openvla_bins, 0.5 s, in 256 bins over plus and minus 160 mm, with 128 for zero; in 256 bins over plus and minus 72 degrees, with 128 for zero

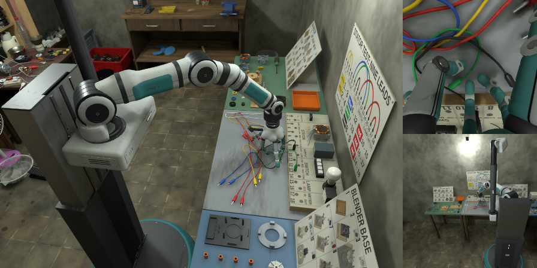R 332 78 1398, 13 79 60, 94 -30 19, 28, tips 0 -22 147, 113 -36 129, 13 18 146, -13 18 146, -109 -35 133. Base. Camera 1017, -7 -75 -66

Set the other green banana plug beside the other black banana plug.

143 145 112 128 128 128 46 128 128 128 128 128 128 128 128 128 128 128 128 128 128 128 128 128 128
